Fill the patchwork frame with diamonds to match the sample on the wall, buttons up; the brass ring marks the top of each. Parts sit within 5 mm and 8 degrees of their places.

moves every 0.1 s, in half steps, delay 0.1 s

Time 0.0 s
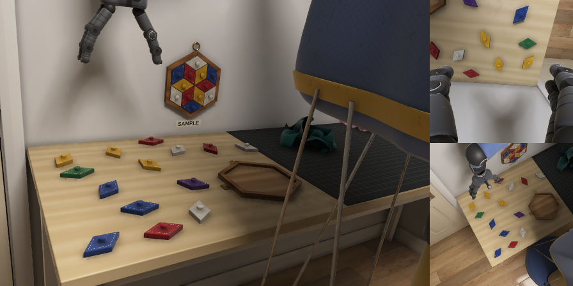C520 R447530473501600499415500448152t500408677i515590678m485590678e538407520

R501498497
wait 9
B499500506
B495501520
B490501537
B486501550
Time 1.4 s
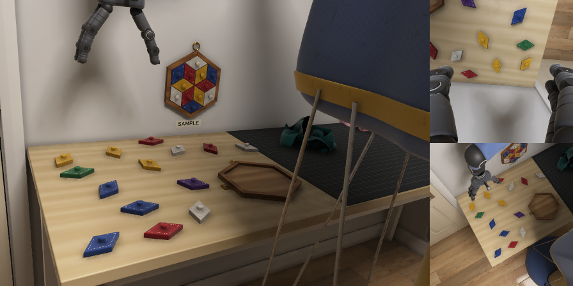C520 R445530469501600499416500445152t500408677i515590678m485590678e534407518

B484501558
B485502558
B487502551
B490501537
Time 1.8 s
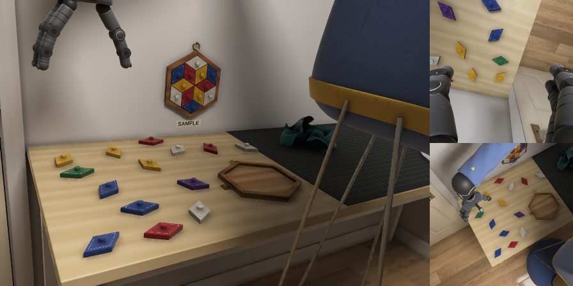C520 R436530441501600499425500434152t500408677i515590678m485590678e515407501

B495500520
hold
hold
hold
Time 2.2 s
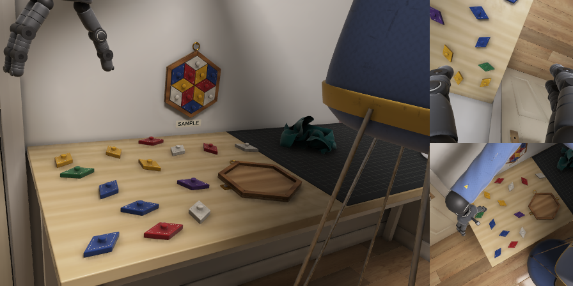C520 R432530424501600500431501427152t500408677i515590678m485590678e507407493

hold
hold
hold
hold
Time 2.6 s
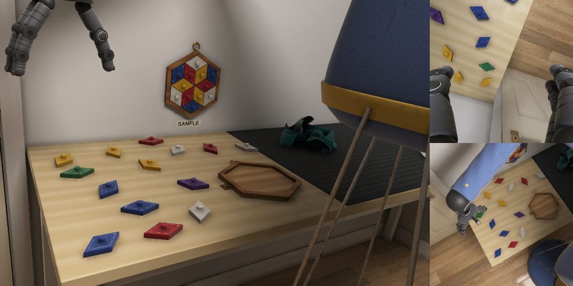C520 R432530424501600500431500427152t500408677i515590678m485590678e507407493

hold
R504508500t500506500i500494500m500494500
R508520503500502500500t500512500i500488500m500488500
R514536506t500511500i500489500m500489500
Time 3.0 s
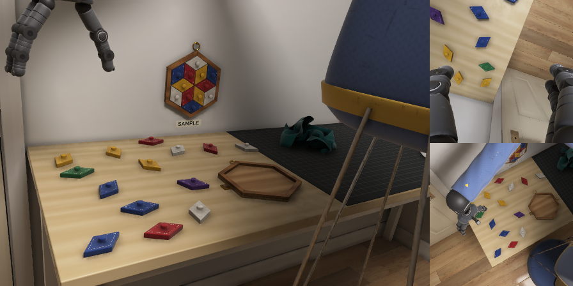C520 R432531424501600500431500427152t500410677i515588678m485588678e507408493

R519550510500502500500t500509499i500490499m500490499
R522558511t500507499i500489499m500489499
R522558511501502502500t500506500i500489500m500489500e502536517
R521556509501504502500t500506500i500488500m500488500e500536513
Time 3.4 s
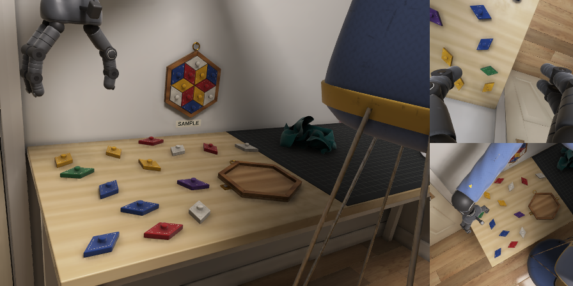C520 R436542427501600499430500428126t500424677i515572678m485572678e507415497

R521556509t500507500i500488500m500488500e501540515
R521558509500502500500t500508500i500488500m500488500e501544515
R520558512500502500500t500508500i500488500m500488500e504542516
R520558512t500509500i500488499m500488499e502542512
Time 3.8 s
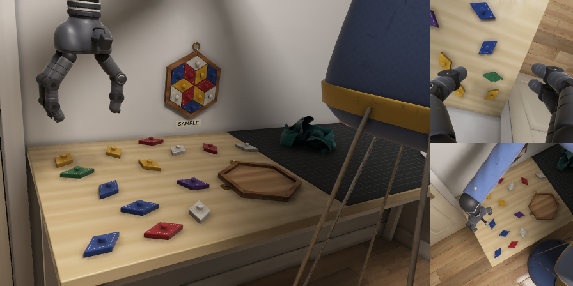C520 R440555429501600500429500430103t500432677i515558678m485558678e508423500

R521556509500502500500t500509500i500488493m500488493e506538515
R519556510501504502500t500510500i500488488m500488488
R519558510t500510500i500487484m500487484
R518556509500502500500t500510498i500489489m500489489
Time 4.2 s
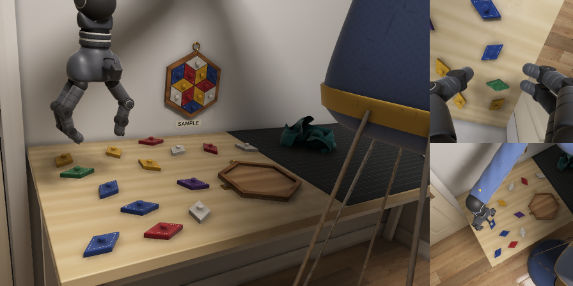C520 R444568432501600500427500431075t500444677i515541671m485541671e509431503

R518560509500502500500t500512490i500490494m500490494
R515558508501504502500t500512486i500491499m500491499e500540509
R514558506t500512486i500495500m500495500
R512560505500502500500t500510491i500495500m500495500
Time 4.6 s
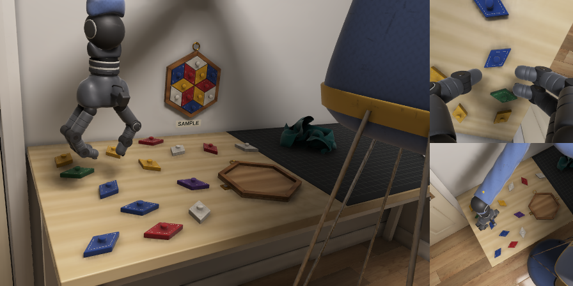C520 R447579434501600500426500432049t500457671i515529660m485529660e509440505

R509558504500502500500t500508496i500495500m500495500
R506542503t500506499
R504522498t500505500
R503508496t500507500
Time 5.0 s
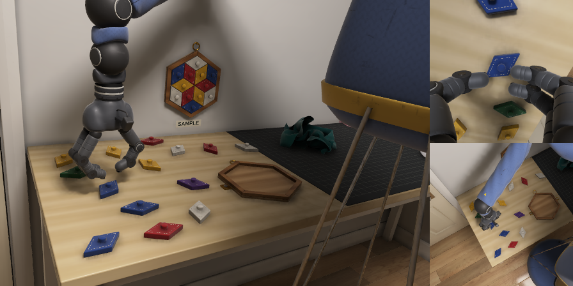C520 R450593436500600500425500434028t500471659i515522660m485522660e510449505

Rt500503499i500499499m500499499
Rt500503500i500499500m500499500
Rt500500499i500499500m500499500
Rt500502499i500498499m500498499
Rt500502500i500501500m500501500
R500496496i500501500m500501500
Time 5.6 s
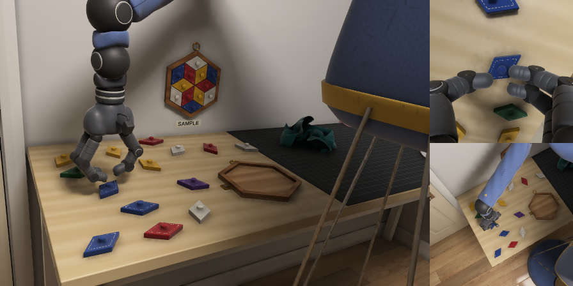C520 R450594436500600500425500434021t500477658i515520660m485520660e510450505

hold
R500496496
hold
hold
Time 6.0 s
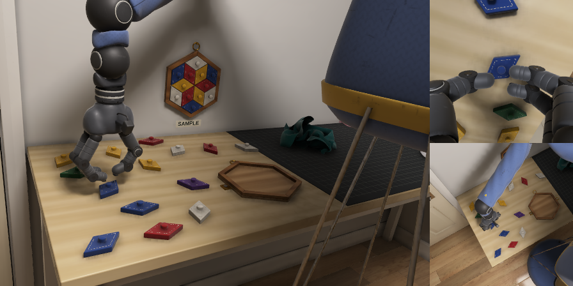C520 R450594436500600500425500434020t500478658i515520660m485520660e510450505

hold
R498514501500502500500e498506496
R498530501t500504500i500496500m500496500
R500528500t500505500
R500518500i500495500m500495500
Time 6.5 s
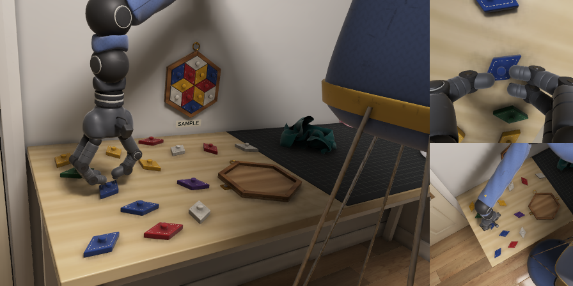C520 R450597436500600500425500434018t500479658i515520660m485520660e509451504

Rt500503500i500495500m500495500
Rt500503500i500495500m500495500
R501498497t500503500i500495500m500495500
Rt500499500i500501500m500495500
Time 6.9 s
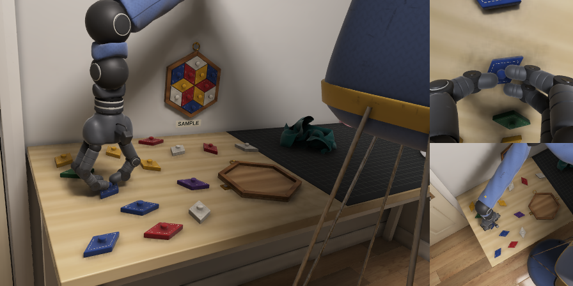C520 R450600436500600500425500434007t500484659i515514660m485513660e509453504

Ri500501500m500495500
Rt500501499i500499499m500501500
Rt500503499i500496499m500500499
Rt500504499m500500499
R501494497
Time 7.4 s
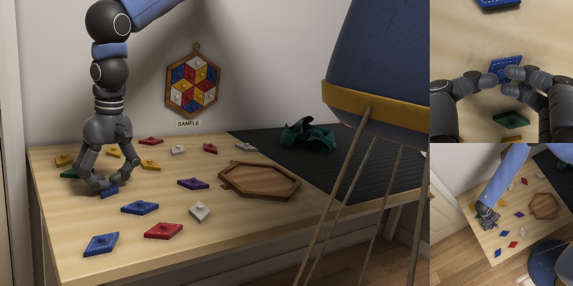C520 R450600436500600500425500434005t500484658i515513660m485510660e509453504

R501486497i500496498m500499499
R502476499t500503498
R514458504t500503499i500496498m500499500
R531446511500498500500
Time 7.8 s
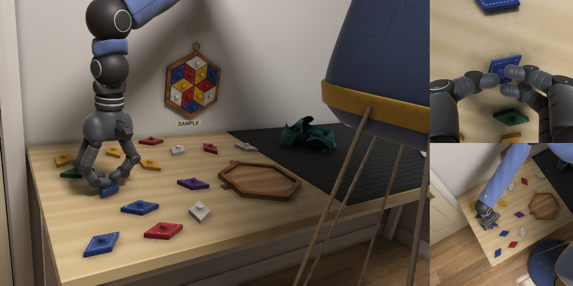C520 R450597436500600500425500434003t500485658i515513660m485509659e509452505

R558454524500496500500e532460544
R585472537500496500500i500495498e547468559
R597486542500496500500t500503498e559484566
R599496543500496500500m500499500e559492561
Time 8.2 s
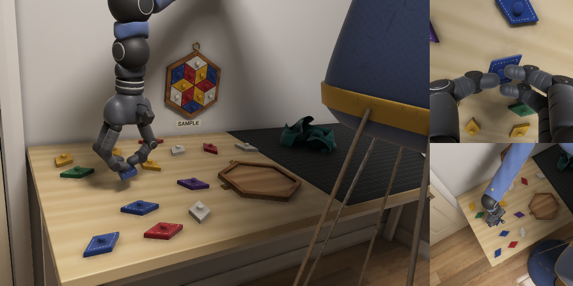C520 R462589442499600500426500433002t500486659i515513660m485508659e517443515

R597500544501496497500e560494559
R597500542501496497500e563496555
R597498542499496498500e565490554
R600500540499496498500t500503499
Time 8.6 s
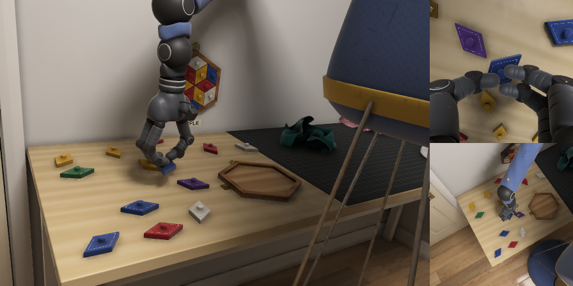C520 R483588452499600500428500431002t500486658i515513660m485507659e530441528

R597494542500496500500
R599502543501496497500t500502499m500501500e573498550
R599500543501496497500e574494547
R595500538501496497500e581502548
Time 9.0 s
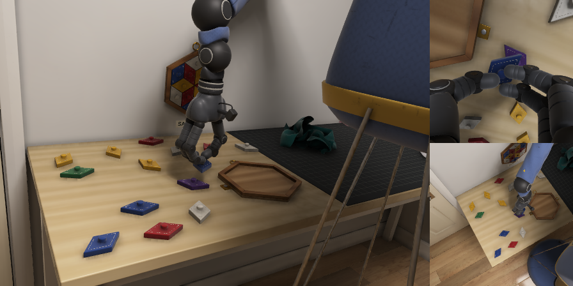C520 R505588462499600500430499428002t500486659i515513661m485507659e546440540

R578508533500496500500
R560520525500496500500t500503498m500499500e599570547
R534518514e578578532
R516518505e541554514
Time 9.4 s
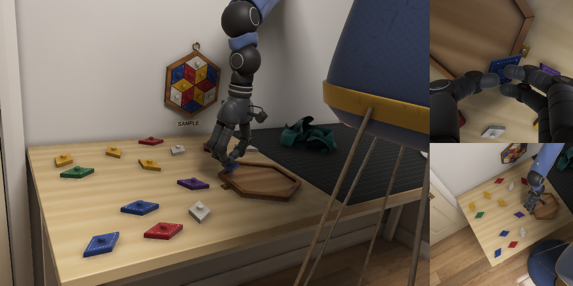C520 R521590469499600500432499426002t500486659i515513660m485508659e565446550

R502508499e515524503
R498500496502500499500
hold
Rt500501499i500496498m500501500
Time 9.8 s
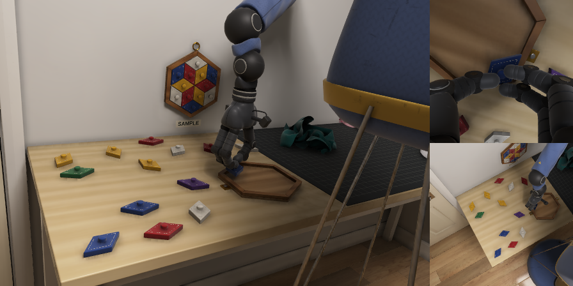C520 R524593470500600500433500426002t500486658i515513660m485507659e570452552

hold
R501500497498504501500
R502504495498508501500
R503514496498506501500
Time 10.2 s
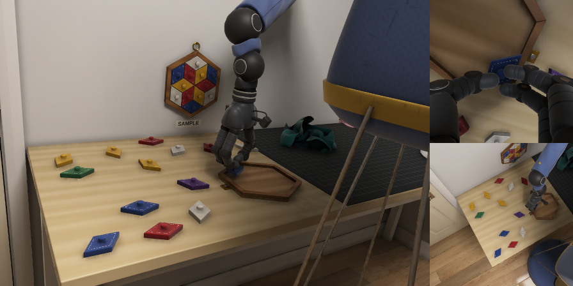C520 R524593470500600500432500426003t500485659i515512660m485508659e571453552

R501520497
R496516497
R492510497
R495506498
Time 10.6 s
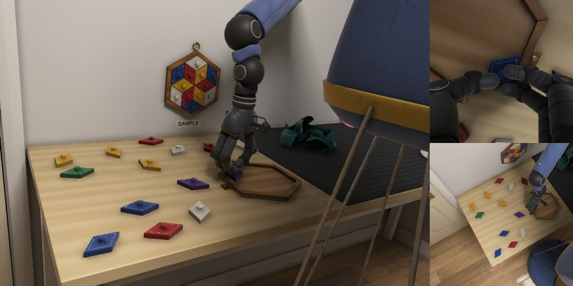C520 R524597470499600499430498429003t500485659i515512660m485508659e571456552

R498504496
hold
hold
R501500497i500498499
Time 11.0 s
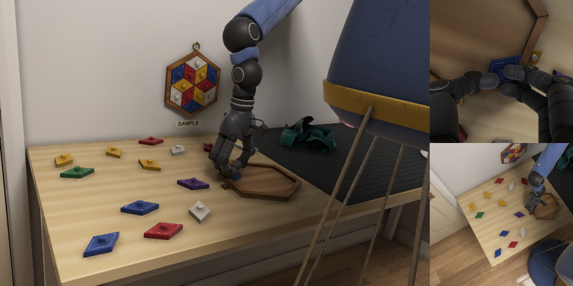C520 R524598470499600499430498429003t500485658i515512660m485508659e571457552

Rt500501500i500499500
R501500497t500499500i500501500m500501500
Rt500497500i500502500m500503500
Rt500496500i500503500m500504500
Rt500495500i500505500m500505500
Rt500494500i500507500m500509501
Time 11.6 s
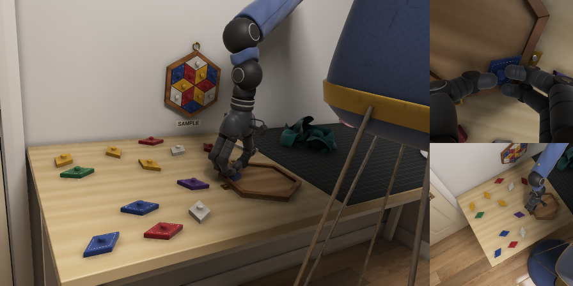C520 R524599470499600498430498429009t500482658i515515660m485511659e571458552

Rt500497500m500508501
R501494497i500503500m500506501
R501484497
R493470504500496500500
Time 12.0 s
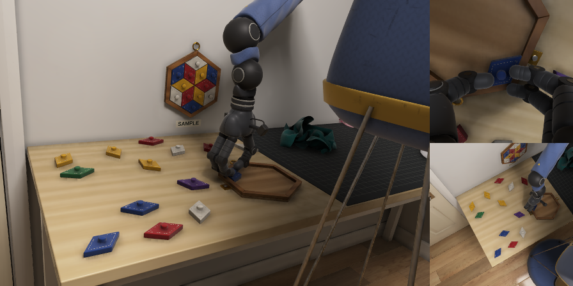C520 R524598470499600499430498429020t500478658i515520660m485519660e571457552

R479456516502486499500
R460458532502474499500e500452504
R442472549502468499500e496456502
R431486559502464499500e496470500
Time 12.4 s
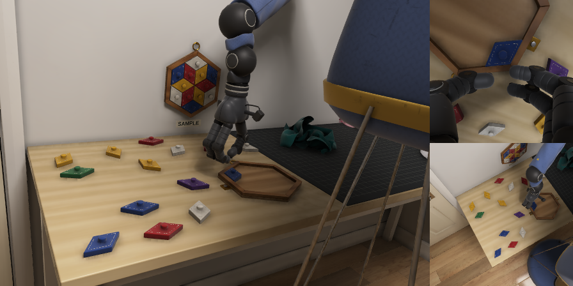C520 R519591474499600499438499422020t500478658i515521660m485520660e571450552

R427494563500464500500
R427496563500464500500e486478496
R429498562502464499500
R428496560503464501500
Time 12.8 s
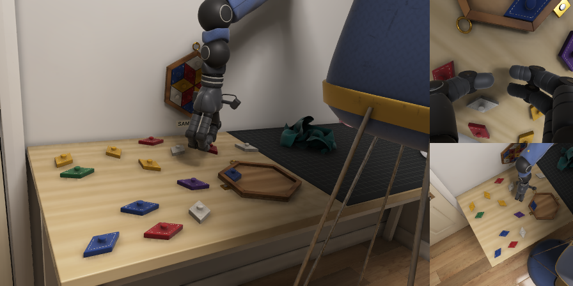C520 R504590488500600498461499408020t500478658i515521660m485520660e569444552

R429498562503464501500e477490490
R434502559503464501500e470486486
R442512549503464501500e474500489
R460518535503468501500e489528497
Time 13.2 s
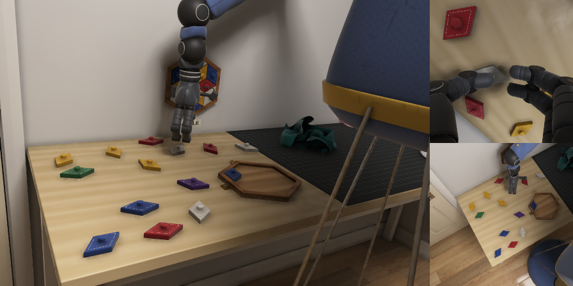C520 R486591503501600499492499400020t500478658i515521660m485520660e562440549

R481518515501478502500e501538502
R495512503501488502500
R499502498
hold
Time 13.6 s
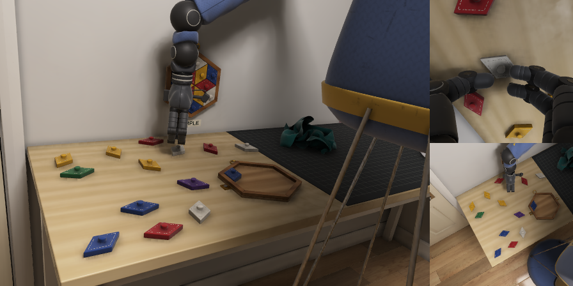C520 R482594507500600499506499400020t500478658i515521660m485520660e561445548

hold
hold
R500514500
R498528501502500499500t500506500i500496500m500496500
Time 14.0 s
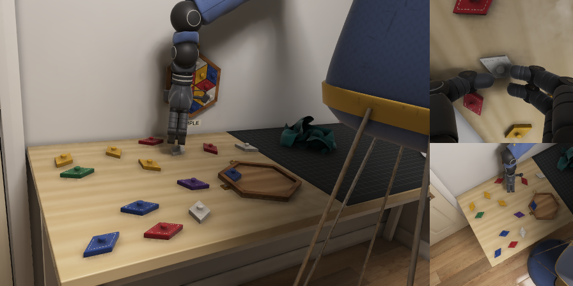C520 R482595507500600500506500400020t500478658i515521660m485520660e561445548

R499528498i500495500m500495500
R498516496t500505500i500495500m500495500
R501506497t500503500i500495500m500495500
Rt500503500i500495500m500495500
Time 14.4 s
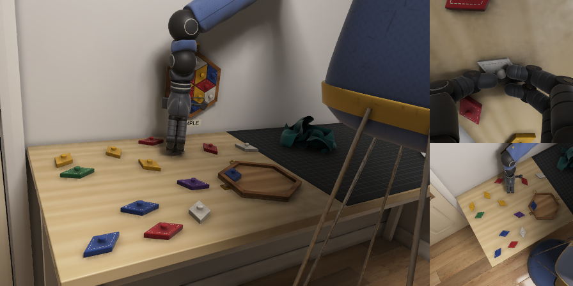C520 R482600507501600500506500400010t500483658i515516660m485516660e559449547

Ri500495500m500495500
Rt500498500i500501500m500495500
Rt500499500i500499499m500498500
Rt500502499i500497498m500500499
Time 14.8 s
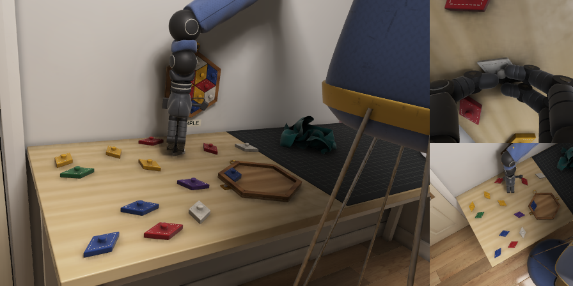C520 R482600507500600500506500400005t500484659i515514661m485509660e559449547

Rt500504498i500496498m500499498
Rm500499499
R501494497i500496499
R501486497t500503499
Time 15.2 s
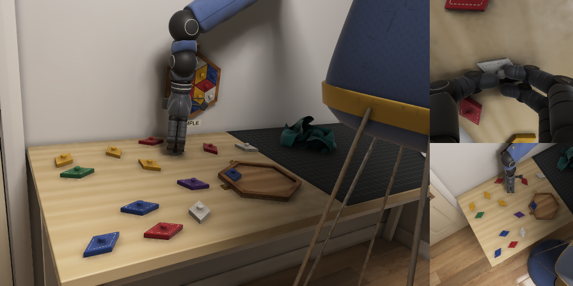C520 R482600507500600500506500400003t500485658i515513660m485509659e559449547

R501474497
R511456492500498500500m500499500
R527442483500494500500t500503499i500495498
R552450470500494500500
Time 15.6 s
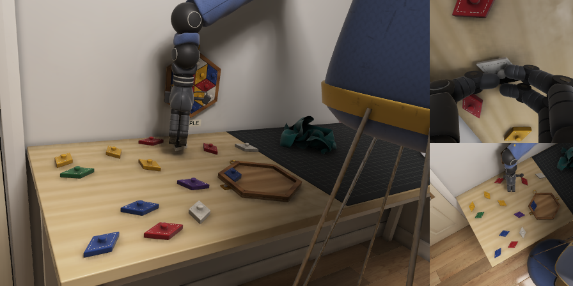C520 R484593506500600500507500400002t500486658i515513661m485508659e561446548

R576470460500494500500
R587486454500492500500e546492519
R589496454499492498500e540496520
R589500454499494498500e539502518
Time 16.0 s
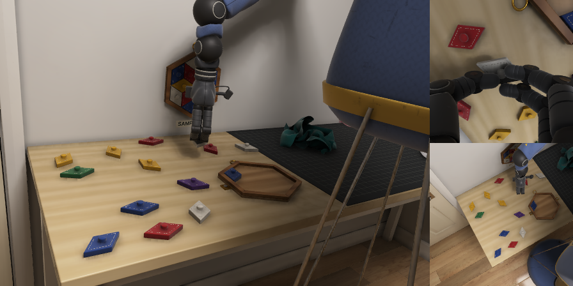C520 R500588498499600501513501401002t500486658i515513661m485508659e571441552

R589500454499494498500e540508515
R589498454499492498500
R589498454499492498500
R589498454500492500500e562540519
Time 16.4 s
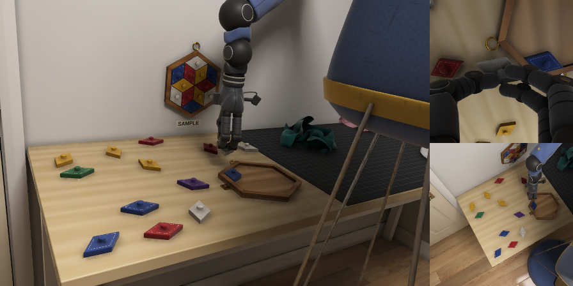C520 R520588488500600500518500402002t500486658i515513661m485508659e579442555

R589498454500492500500e562546515
R591500454499494498500e549528512
R589498454499494498500e543522509
R588500452499492498500e558550508
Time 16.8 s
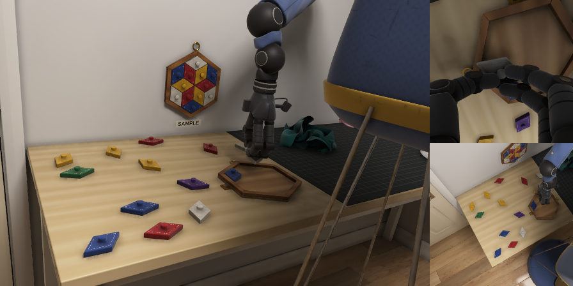C520 R540588479499600500523500403002t500486658i515513661m485508659e590449558

R587502454501492497500e562560510
R574510461500494500500e544542502
R558518469500494500500e529530499
R533518481
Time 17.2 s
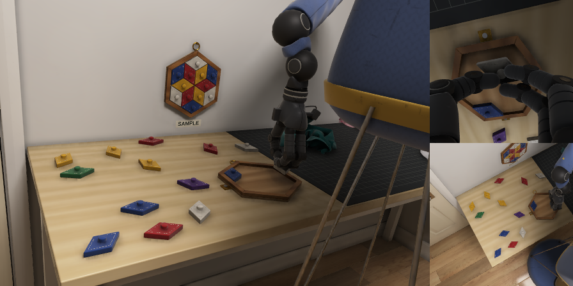C520 R558590470499600500529500404002t500486658i515513661m485508659e599459560

R514514488499496498500
R504508495
hold
hold
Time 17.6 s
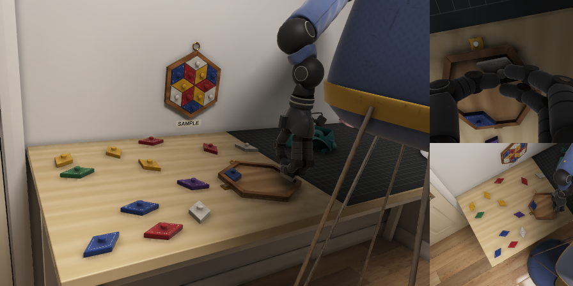C520 R561593469500600500531500405002t500486658i515513661m485508659e601463559

hold
R499502498500502500500
R496508497500504500500
R498516496500504500500
R501520497
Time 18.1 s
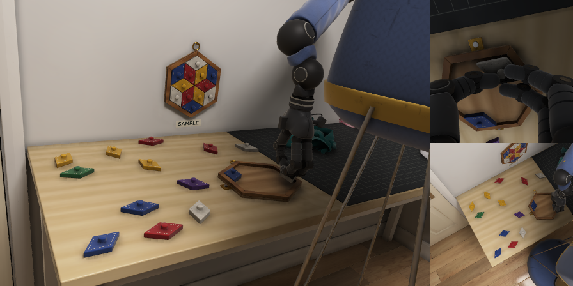C520 R561594469500600499530499404002t500486658i515513661m485508659e601463559

R504516498e521520498
R505510497e531524499
R505506497e533524498
R502504499e531520499
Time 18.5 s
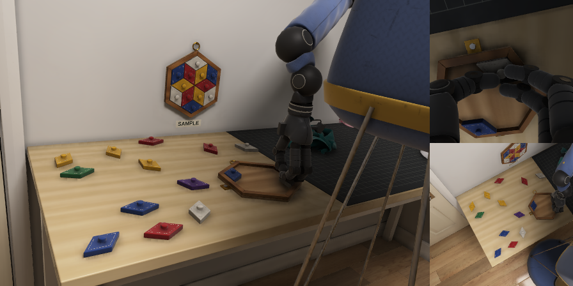C520 R561598469500600499529499404002t500486658i515513661m485508659e604468559

R501502497e521514498
Re518508500
hold
hold
